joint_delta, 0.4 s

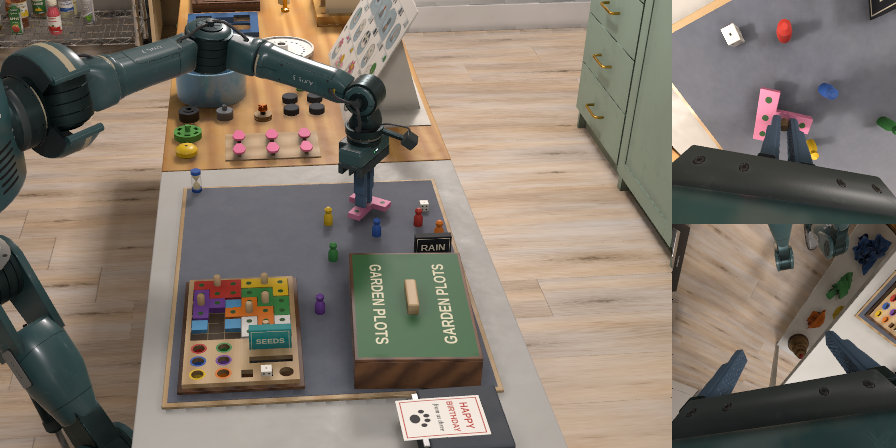R joints 129 50 -101 114 -60 97 -116, 369 -194 283, 0 0 -100, 0 100 0, 110. L joints 100 90 -111 73 -87 79 -8, 344 649 46, 1 0 -100, 17 -99 0, 11. Torso joints 318. Base. Camera 1337 -640 993, -54 66 -53, 77 64 0

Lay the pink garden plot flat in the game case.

L519529561669461579427496 B500500500
